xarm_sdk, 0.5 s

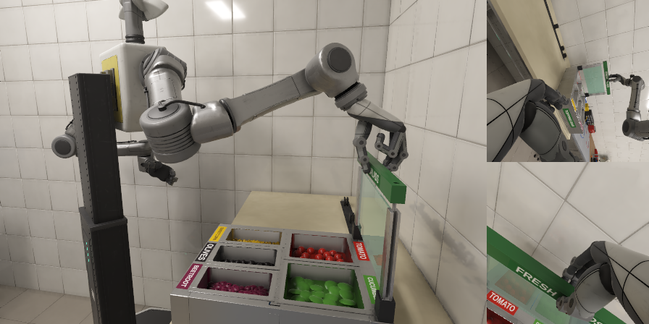R 283 -810 342, 0 0 -100, 68 -73 0, 17, tips 15 32 134, 26 65 135, 7 64 135, -12 47 60. L 99 -17 214, -55 -80 24, -68 59 43, 104, tips 9 10 133, 25 -112 135, 6 -113 135, -11 -113 131. Base. Camera -319 -1154 490, 58 79 -21, 81 -59 -1
right.set_servo_cartesian([283.2, -809.7, 342.4, -179.9, 0.0, 42.9])
right.set_gripper_position(136)
right.move_thumb(15.5, 31.7, 134.1)
right.move_index(25.6, 64.7, 135.2)
right.move_middle(6.6, 64.2, 135.0)
right.move_ring(-11.6, 47.1, 60.1)
left.set_servo_cartesian([98.8, -16.7, 214.4, 61.4, -60.4, -8.9])
left.set_gripper_position(850)
left.move_thumb(8.8, 9.9, 133.1)
left.move_index(24.9, -112.4, 134.9)
left.move_middle(6.5, -112.6, 135.3)
left.move_ring(-11.4, -113.3, 131.3)
base.move(0.0, 0.0, 0.0)

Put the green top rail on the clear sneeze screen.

right.set_servo_cartesian([282.6, -810.1, 328.1, -180.0, 0.0, 42.9])
right.set_gripper_position(13)
right.move_thumb(13.5, 53.7, 127.0)
right.move_index(23.7, 55.1, 132.0)
right.move_middle(6.1, 51.5, 128.5)
right.move_ring(-11.6, 47.2, 60.1)
left.move_index(24.9, -112.5, 134.8)
left.move_middle(6.5, -112.5, 135.3)
base.move(0.0, 0.2, 0.0)
